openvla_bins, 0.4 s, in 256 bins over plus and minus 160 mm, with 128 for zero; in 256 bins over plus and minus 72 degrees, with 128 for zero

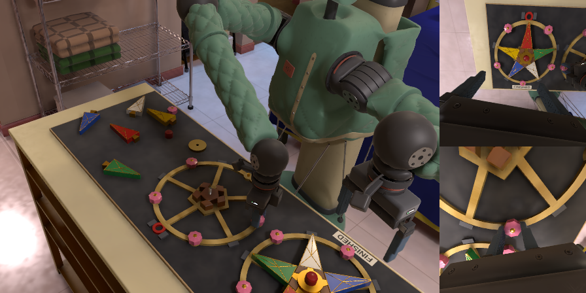R 102 187 1065, -6 78 63, 46 -54 71, 32. L 264 152 738, -6 78 63, -49 -57 66, 110. Camera 842, 6 -78 -63

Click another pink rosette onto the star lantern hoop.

128 127 128 128 128 128 100 128 128 128 128 128 128 255
